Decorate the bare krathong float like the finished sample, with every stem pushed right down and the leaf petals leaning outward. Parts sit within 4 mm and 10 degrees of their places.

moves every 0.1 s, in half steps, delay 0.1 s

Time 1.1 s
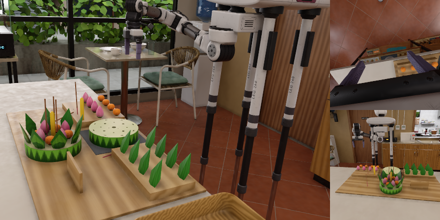C520 R467576639499600500551500414110e519539710

hold
B502502500
B509508500
B518516500
B526523500
B533529500
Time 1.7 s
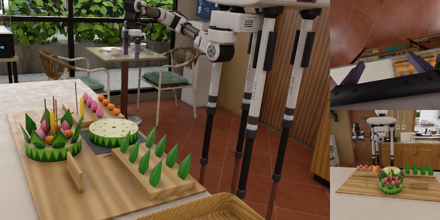C520 R465576633499600500551500414110e518539705

B539534500
B542538500
B544539500
B544539501
B542537501
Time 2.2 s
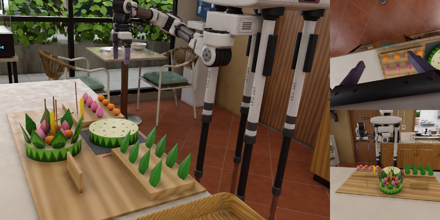C520 R456576604499600500551500414110e510539679

B537533500
B532528500
B525522500
B517515500
B508507500
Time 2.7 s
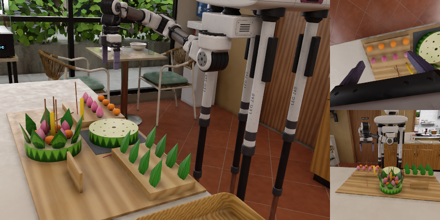C520 R449576582499600500551500414110e502539654

hold
hold
hold
hold
hold
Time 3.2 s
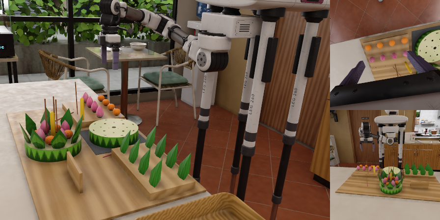C520 R449576581499600500551500414110e501539652

hold
R506504484500502500500
R515508461500506500460
R525514436500516502460
R530518416499528502460
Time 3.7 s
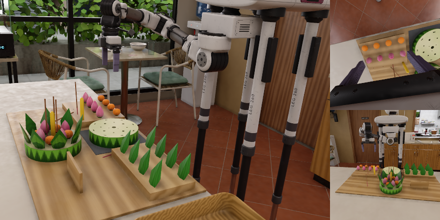C520 R450577575499600500548500412110e499538651

R533520405497544505500
R535522402497556505460
R537522402498562507470
R535522402500564506500e450482428
R535522402500564506500e446494419
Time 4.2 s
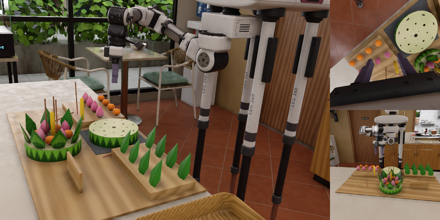C520 R459583549494600500503501400060e489531638

R535524402500560506500e442508412
R534528409500548506500e448510412
R531534420499534504500
R521534445500518502500
R511528470500508500500
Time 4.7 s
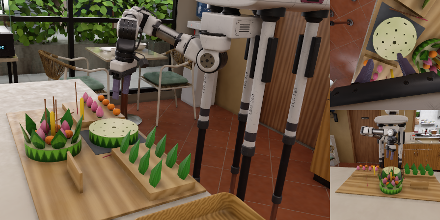C520 R467591525490599504461500408060e475531615

R503516489
hold
hold
hold
R497494513
R492492531500500502482
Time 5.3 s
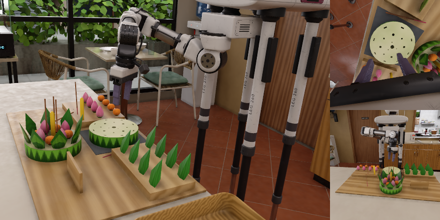C520 R468594523491599504459500409060e473532611

R484506560501504504500
R478526582501506506500
R476542599504510507500
R473552604504512509500
R475554595504510509500
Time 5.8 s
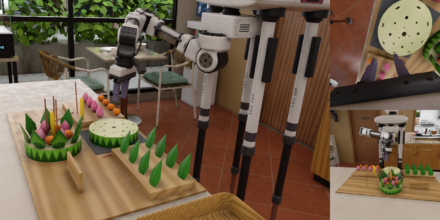C520 R464598540487599506455500411042e480533626

R481554579504508507500
R487544553
R492532527
R498518509
R500506502
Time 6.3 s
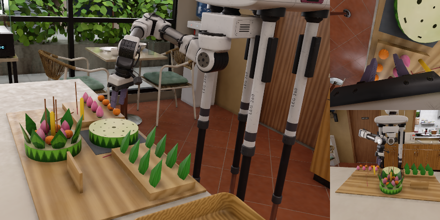C520 R460611558482598510450499414042e488538640

hold
hold
R497514503
R495528505
R497532503
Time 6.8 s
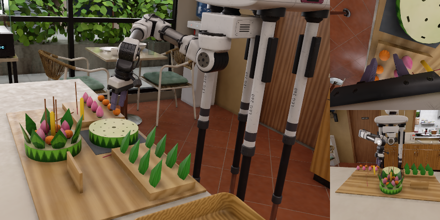C520 R459613559482598510450500414042e488539640

R500528500
R500520500
R500510500500500502460
R500504500500500500460
R500500500500500500460
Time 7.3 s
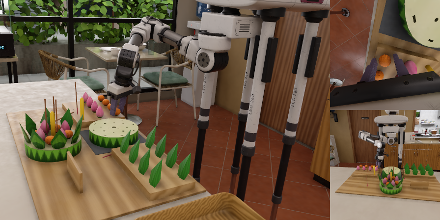C520 R459619559482598510450500414042e487542640

R500500500
R500500500500500500460
hold
R500498500
R500482500
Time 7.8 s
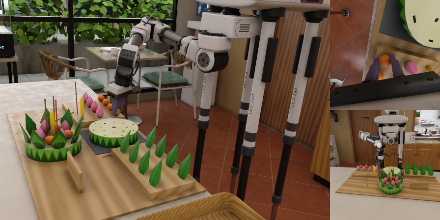C520 R459619559482598510450500414028e487542640

R500464500
R502442493
R503430479
R504434445
R508450411
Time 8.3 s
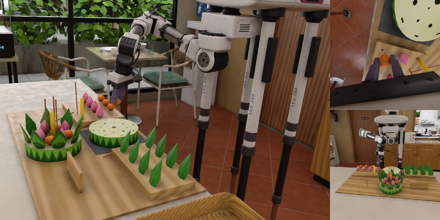C520 R459605556482598510449499414028e488536639

R510472388
R512492377500500502500
R515502372
R515508374
R512516387
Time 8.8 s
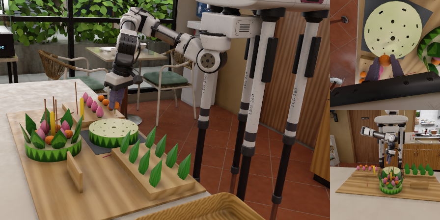C520 R462601524482598511449500414028e474531611

R510522404
R507526438
R503526470
R500516492
R500506498
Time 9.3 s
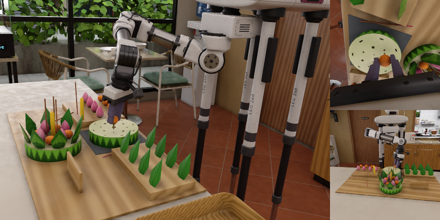C520 R464606506481598510449499414028e468535590

hold
hold
R500506500
R500514502
R500518500
R500518500
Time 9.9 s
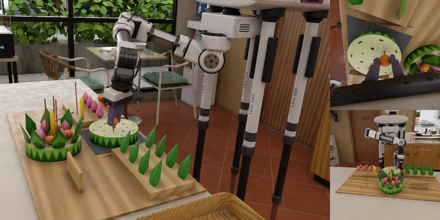C520 R464608506481598510450499414028e467536589

R500520500
R500522500
R500520500
R500516500
R500510500
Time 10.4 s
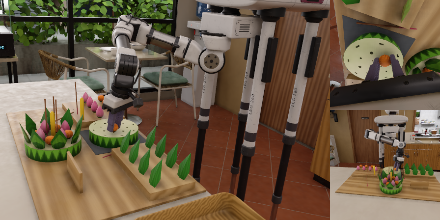C520 R464613506481598510450499414028e466538589

hold
hold
R500500500
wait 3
R500502500500500500510
R500502500500500500509
hold
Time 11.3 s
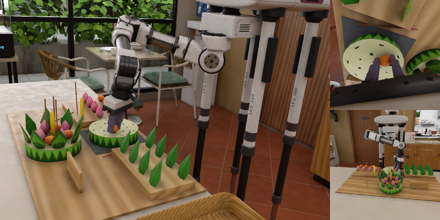C520 R464614506481598510450499414028e466539588

hold
hold
hold
R500492500
R499476502
R497460513
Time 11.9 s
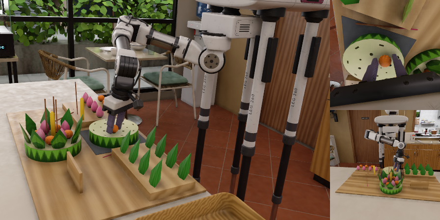C520 R464614506481598510450499414037e466539589

R492450539
R484456574500500500505
R478476607
R475494626
R472504633
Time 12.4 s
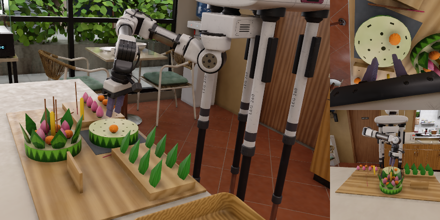C520 R461604521481598510450499414037e471533605

R472508633
R472510633501502498500
R474512631
R475518620
R482524598
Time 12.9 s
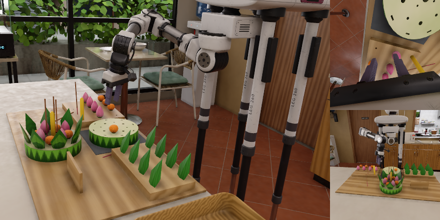C520 R454606557482598510449499414042e488534638

R487526563
R494522533
R497512511
hold
hold
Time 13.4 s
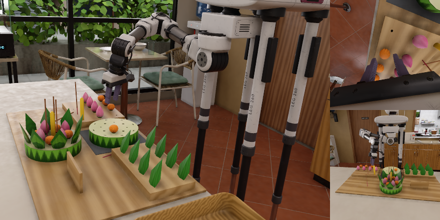C520 R452611573482598510449500414042e497537649

R500514500
R498528500
R498532499
R500528500
R500520500
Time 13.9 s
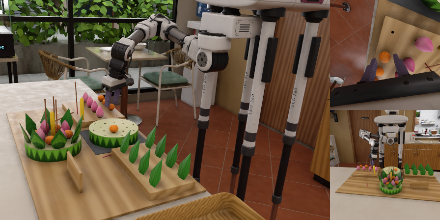C520 R451616573482598511449500414042e496540648

R500512500500500500460
R500504500500500500460
R500500500500500500460
hold
hold
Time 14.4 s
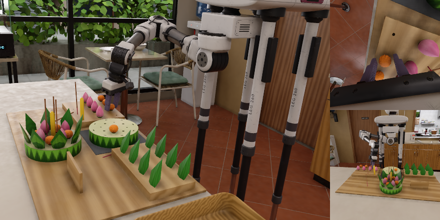C520 R451619573482598511449500414042e495541648

R500500500500500500471
R500496500
R500480500
R501462498
R504440491e508474498
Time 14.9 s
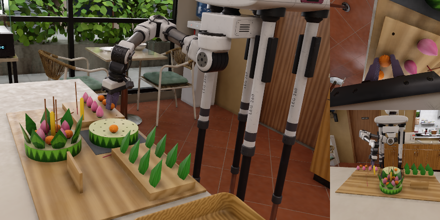C520 R451617573482598511449500414028e496540648

R510426477e501470489
R525434444
R541452409e448488441
R549476386e424514421
R553496379
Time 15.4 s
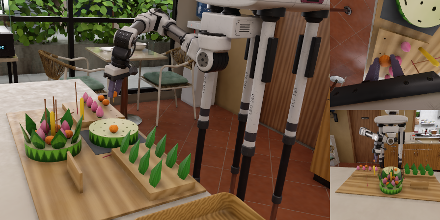C520 R456601561482598511449500414028e491533641

R555506376
R553508379499500502500
R550512388
R543520404
R529526437
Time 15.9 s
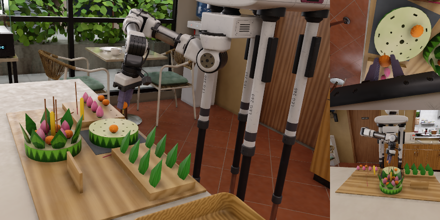C520 R470602528481598511449499414028e473533611

R514528467
R503518489
hold
hold
hold
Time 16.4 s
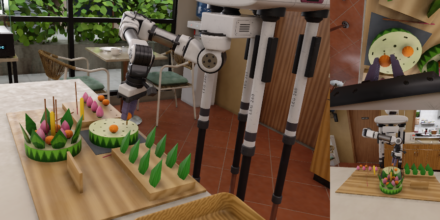C520 R474607519481598510449499414028e469535601

R502506501
R502512501
R500516500
R500516500
R500520500
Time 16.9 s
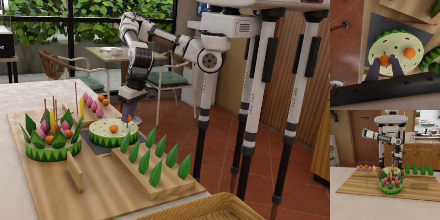C520 R474610519481598510449499414028e469536601

R500522500
R502520500
R500516500
R500510500
hold
